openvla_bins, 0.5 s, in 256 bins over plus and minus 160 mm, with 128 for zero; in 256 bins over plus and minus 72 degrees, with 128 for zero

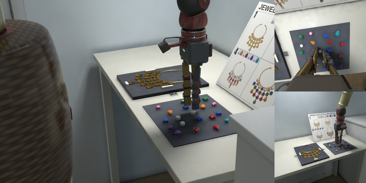R 158 25 981, 7 92 39, 20 37 -91, 19. Camera 1246, -6 -92 -39

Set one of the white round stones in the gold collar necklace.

129 142 134 128 128 128 37
